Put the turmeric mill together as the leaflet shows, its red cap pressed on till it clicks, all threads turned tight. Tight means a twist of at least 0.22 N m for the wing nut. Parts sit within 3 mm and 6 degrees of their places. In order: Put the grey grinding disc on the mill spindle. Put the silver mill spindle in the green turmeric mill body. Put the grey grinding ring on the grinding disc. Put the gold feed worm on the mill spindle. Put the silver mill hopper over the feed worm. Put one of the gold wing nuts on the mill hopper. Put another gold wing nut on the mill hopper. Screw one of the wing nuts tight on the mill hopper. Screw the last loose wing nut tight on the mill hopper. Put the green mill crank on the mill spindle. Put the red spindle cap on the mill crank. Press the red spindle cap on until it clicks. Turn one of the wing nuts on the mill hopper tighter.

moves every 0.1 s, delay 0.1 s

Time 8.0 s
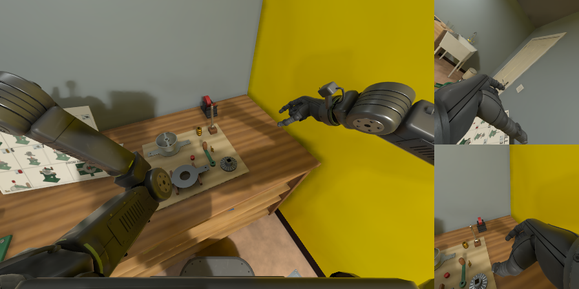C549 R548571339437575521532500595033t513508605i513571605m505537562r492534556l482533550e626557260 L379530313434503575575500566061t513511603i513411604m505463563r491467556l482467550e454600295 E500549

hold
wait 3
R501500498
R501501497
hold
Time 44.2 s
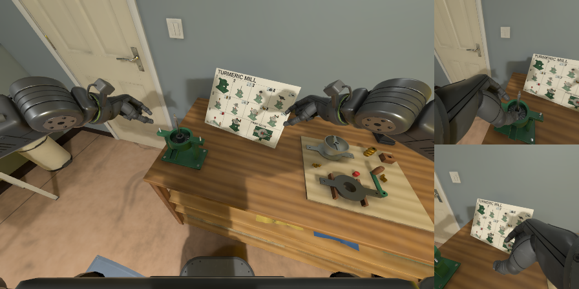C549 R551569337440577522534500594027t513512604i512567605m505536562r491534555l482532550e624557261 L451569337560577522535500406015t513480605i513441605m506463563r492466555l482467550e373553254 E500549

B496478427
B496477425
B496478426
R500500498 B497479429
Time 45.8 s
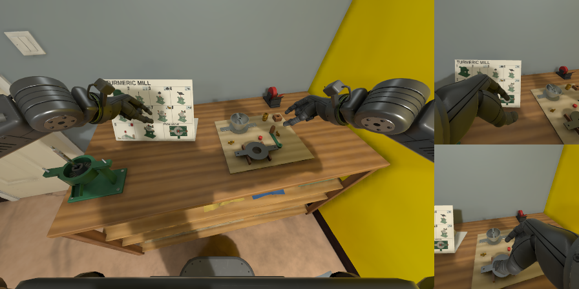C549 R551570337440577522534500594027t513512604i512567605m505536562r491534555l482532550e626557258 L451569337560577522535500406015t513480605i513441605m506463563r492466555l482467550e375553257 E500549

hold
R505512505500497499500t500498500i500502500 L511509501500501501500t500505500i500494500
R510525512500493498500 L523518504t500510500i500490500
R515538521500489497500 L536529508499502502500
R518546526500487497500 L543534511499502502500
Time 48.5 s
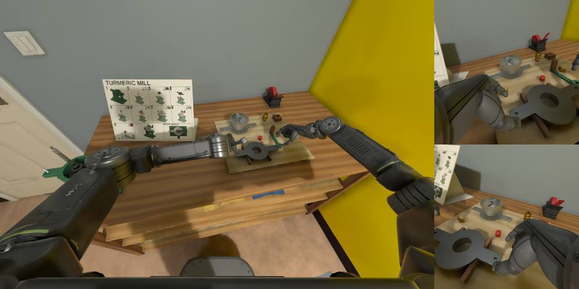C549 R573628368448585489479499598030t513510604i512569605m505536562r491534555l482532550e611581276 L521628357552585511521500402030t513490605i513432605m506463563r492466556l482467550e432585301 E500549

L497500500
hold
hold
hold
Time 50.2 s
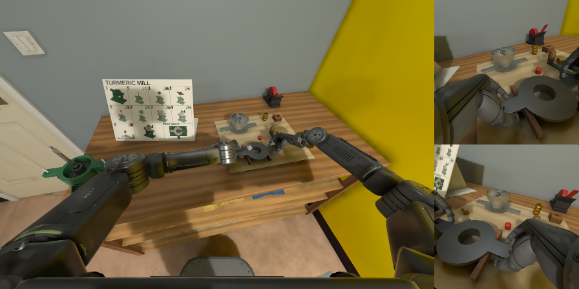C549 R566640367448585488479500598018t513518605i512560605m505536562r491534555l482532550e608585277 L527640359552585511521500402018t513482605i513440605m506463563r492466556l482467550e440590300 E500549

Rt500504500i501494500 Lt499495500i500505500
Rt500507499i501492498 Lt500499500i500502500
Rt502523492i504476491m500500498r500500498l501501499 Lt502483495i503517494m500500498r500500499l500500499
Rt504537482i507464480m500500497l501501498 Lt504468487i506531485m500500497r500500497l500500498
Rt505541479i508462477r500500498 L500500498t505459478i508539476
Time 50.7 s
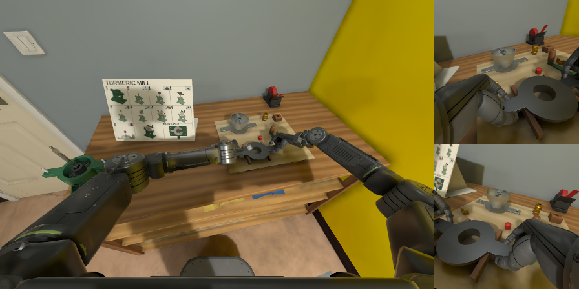C549 R566640366448585488479501598013t513521604i513556605m505536561r491534554l482533549e608585277 L527640359552585511521500402013t513479605i513444605m506463562r492466555l482467550e440590300 E500549

Rt505541478i508461476m500500497r500500498l501500498 Lt505460479i507537478m500500497l501500498
Rm500500497r500500498l500500498 Lt505459478i508538477m500500497r500500498l501500498
Rr500500498 Lr500500498
Rt505539479m500500497r500500498l500500498 Lt505461479i508540476m500500497r500500498l500500498
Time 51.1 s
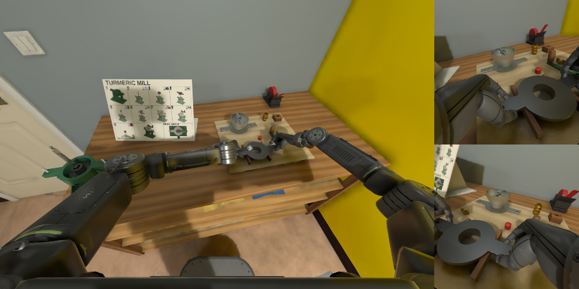C549 R566640366448585488479500598011t513523604i513557605m505537557r492534552l482533546e608585277 L527640358552585511521500402011t513477604i513443605m506463558r492466552l483467547e440590300 E500549

hold
Ri509459475m500500498r500500498l500501498 Lm500500497r500500498l500500498
R498498499m500500498r500500498
hold
Rm500501498r500501498l500501499 Lm500499498r500499498l500499499
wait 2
R499486498 L499488499
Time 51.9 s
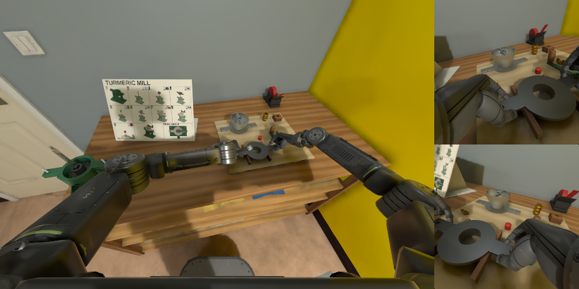C549 R566640367448585488479500598011t512523604i512557605m505537553r492535548l482535543e608585277 L527640358552585511521500402011t513477604i513443605m506462553r492466548l482466544e440590300 E500549

R499474498 L498475499r500499499l500499499
R495462498500501500500 L495463500501501500500
R490456498 L489457500e487478509
R481452498500503500500t506538479r500501499l500500499 L480452502500503500500e480473509
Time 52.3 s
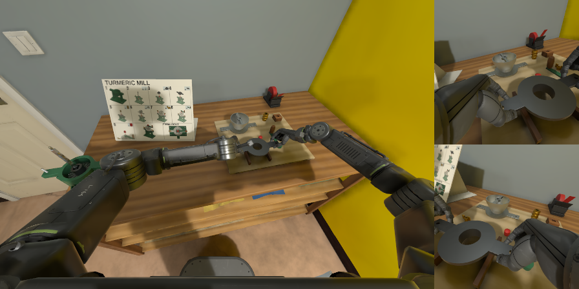C549 R565631366448585489480501598011t512523604i512557605m505538553r492535548l482535543e610582276 L526631358552585511521500402011t512477604i513443605m506462553r492465547l482465543e438587301 E500549

R474450498500504500500 L472449504500505500500e472470507
R469448498500505500500 L467447506500506500500e468469504
R467447498501505500500 L466446506500506500500e469469502
R467446498501505500500 L466446505500505500500e470468500
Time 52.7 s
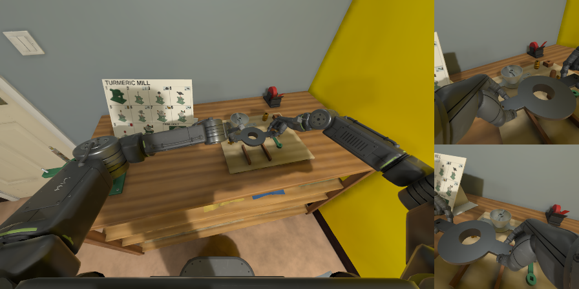C549 R556614366448585491484501599011t512523604i512557605m505538553r492536547l481535542e613575277 L517614360552585509516500401011t512477604i513443605m506462553r492465547l482465543e429578303 E500549

R468446497500505501500 L466446505500505500500
R468447497500505501500 L466447505500506500500
R467447497500505501500 L466446506500506500500
R467447498500505500500 L467447506500506500500
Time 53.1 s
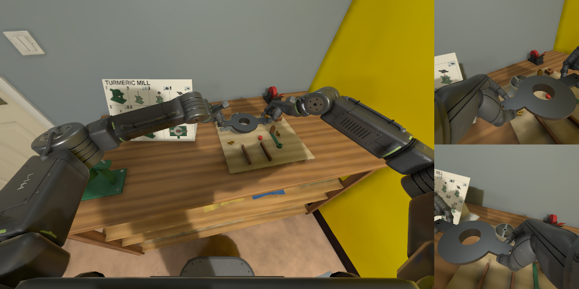C549 R545595366447585495491500600011t512524604i512557605m505538553r492536547l481535542e612569280 L505595363552585505509500400011t512477604i513443605m506462553r492465547l482465543e417567302 E500549

R468448498500505500500e483481523 L468448506500505500500e481474494
R472454498500505500500e483482522 L471453505500505500500e485477493
R477462497500504500500e484486518 L476461503500504500500e489482496
R485476497e488491513 L486475501e496490498
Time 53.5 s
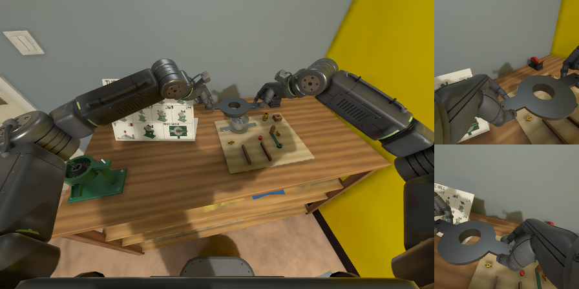C549 R534578366447585498497501600011t512524604i512557605m505538553r492536547l481535542e608562287 L495578365553585501503500400011t512477604i512443605m506462553r492465547l482465543e410557299 E500549

L494488499e500497500
Le502501501
hold
L500499498
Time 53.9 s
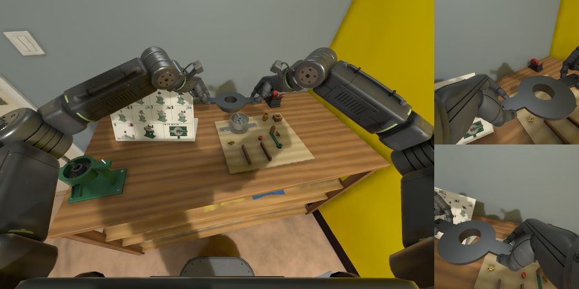C549 R531574366447585499499501600011t512524604i512557605m505538553r492536547l481535542e605560290 L492574366552585501502500400011t512477604i512443605m506462553r492465547l482465543e408555298 E500549

hold
B499504501
R500498498 B497512503
B494521505
B492529506
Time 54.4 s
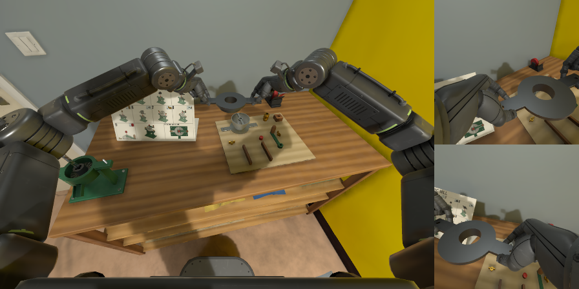C549 R531575366447585499499501600011t512524604i512557605m505538553r492536547l481535542e604560289 L492575365552585501502500400011t512477604i512443605m506462553r492465547l482465543e407555298 E500549

L496497496501500499500 B490537508
L498498497 B488544510
B486549512
B485554513
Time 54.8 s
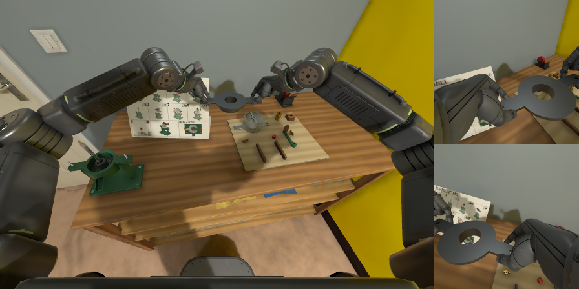C549 R531574366447585499499501600011t512524604i512557605m505538553r492536547l481535542e605560289 L492574365553585501502500400011t512477604i512443605m506462553r492465547l482465543e407555298 E500549

B484560514
B482564514
B481566515
B481567516
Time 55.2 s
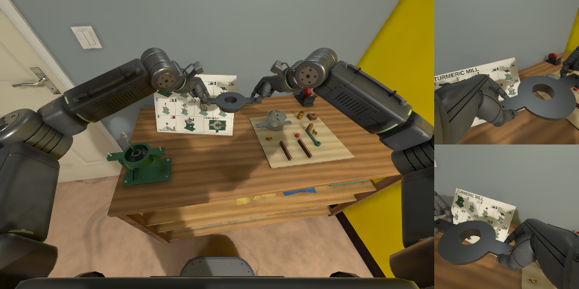C549 R531575366447585499499501600011t512524604i512557605m505538553r492536547l481535542e606560289 L492575365553585501502500400011t512477604i512443605m506462553r492465547l482465543e407555298 E500549

B481567516
B482566515
Lt507462480i509541476r499499500 B482564515
B483562514
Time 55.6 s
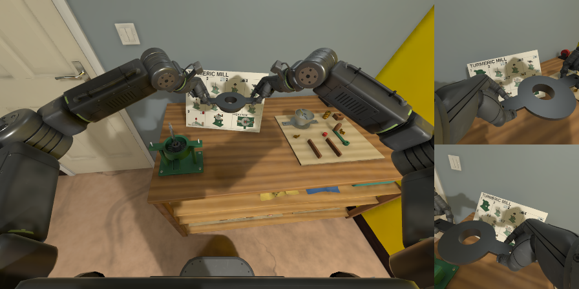C549 R531574366447585499499501600011t512524604i512557605m505538553r492536547l481535542e606560289 L492574365553585501502500400011t512477604i512443605m506462553r492465547l482465543e408555298 E500549

B484558513
B485553512
B487547511
Rt507537480 B489540509
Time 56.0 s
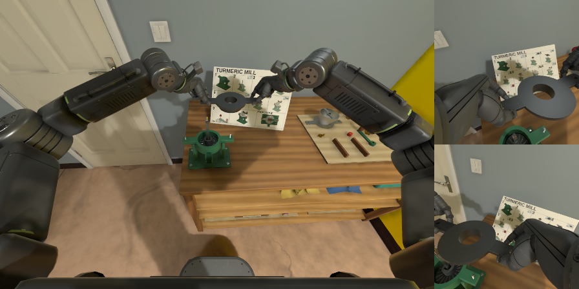C549 R531574366447585499499501600011t512524604i512557605m505538553r492536547l481535542e606560289 L492575365553585501502500400011t513477604i512443605m506462553r491464547l482465543e408555298 E500549

B491533508
B493525506
B496517504
B498509502
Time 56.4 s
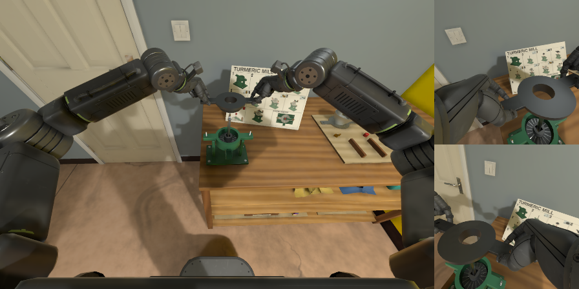C549 R531574366447585499499501600011t513524604i512557605m505538553r492536547l481535542e606560290 L492574366553585501502500400011t513477604i512443605m506462553r491464547l482465543e408555298 E500549

hold
hold
hold
hold
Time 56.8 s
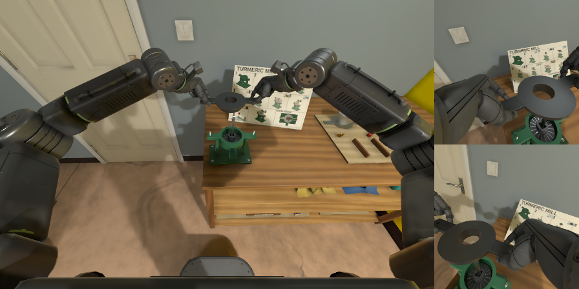C549 R531574366447585499499501600011t513524604i512557605m505538553r492536547l481535542e606560290 L492575366553585501502500400011t513477604i512443605m506462553r491464547l482465543e408555298 E500549

hold
R505505493501499500500 L504505492501499500500
R510515489502499501500 L510514487502499501500
R511527489502499501500 L511526487502499501500
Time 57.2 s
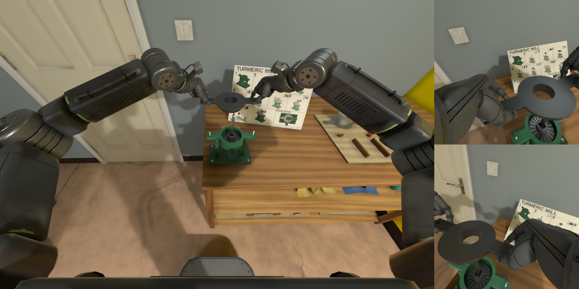C549 R532575366447585499498500600011t513524604i512557605m505538553r492536547l481535542e606560289 L492575365553585501502501400011t513477604i512443605m506462553r491464547l482465543e408556298 E500549

R507535492 L507534491
R503542496 L502542495
R500546498 L499547498
R499546499 L499546498e502523497
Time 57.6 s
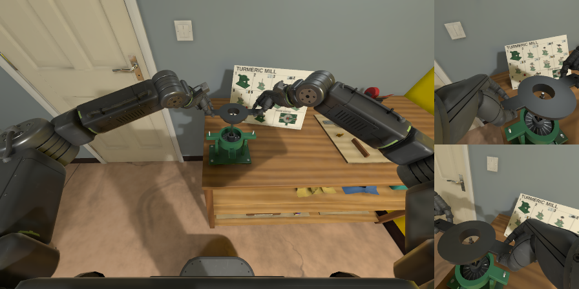C549 R534587364446584500497499600011t513524604i512557605m505538553r492536547l481535542e609566285 L495587363552585503503502400011t513477604i512443605m506462553r491464547l482465543e408562298 E500549

R500542498 L499542498e502520497
R500533497 L499534497e503516498
R500524497 L499525497500499500500e504513499
R500513498 L499513498e503507500
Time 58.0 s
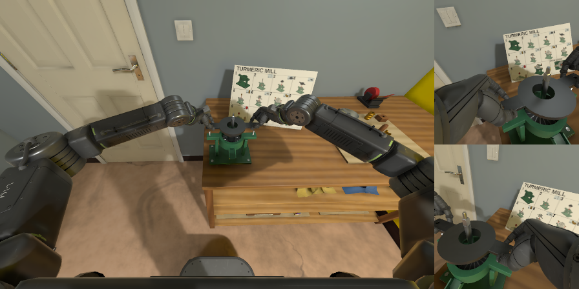C549 R535603363446584499497499600011t513524604i512557605m505538553r492536547l481535542e609572282 L495603362552585503503502400011t513477604i512443605m506462553r491464547l482465543e408569296 E500549

Le503503501
hold
hold
hold
hold
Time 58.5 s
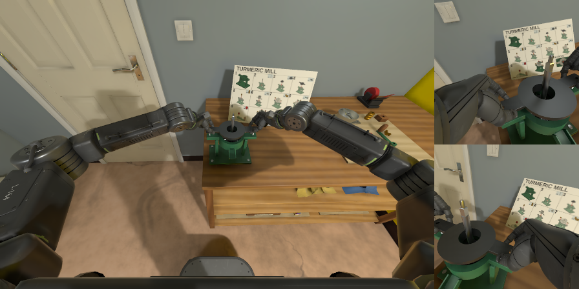C549 R535607364446584499497499600011t513524604i512557605m505538553r492536547l481535542e609573282 L495606363552585503503502400011t513477604i512443605m506462553r491464547l482465543e408571296 E500549

L500498497
hold
hold
L500498498
hold
Lt505462480
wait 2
R499499498501500500500 L499499497501500500500
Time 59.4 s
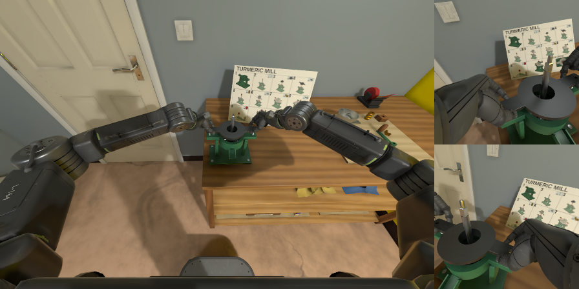C549 R535607364446584499497499600011t513524604i512557605m505538553r492536547l481535542e609573282 L495606362552585503503502400011t513477604i512443605m506462553r491464547l482465543e408571296 E500549

R499500498 L499500497
R499502497 L499502498
R499503498 L499504498
R500504498 L500505498
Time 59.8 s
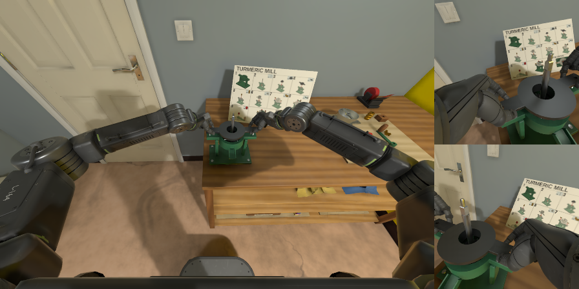C549 R535607363446584500497498600011t513524604i512557605m505538553r492536547l481535542e609574282 L495607362552585504503503400011t513477604i512443605m506462553r491464547l482465543e408572296 E500549

R500504498 L500505498
R500504498 L500504498
R499504498 L500504498
R499504498 L499504498
